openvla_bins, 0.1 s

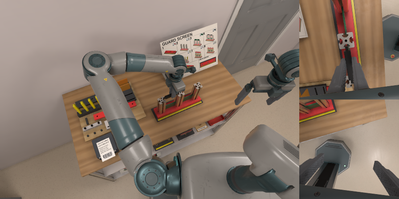R 454 9 777, 3 47 88, 100 0 -3, 128. L 129 -30 1003, 3 46 89, 40 81 -44, 15. Base. Camera 1084, -3 -46 -89

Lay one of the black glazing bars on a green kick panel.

128 128 128 128 128 128 255 129 128 129 126 124 130 0 128 128 128
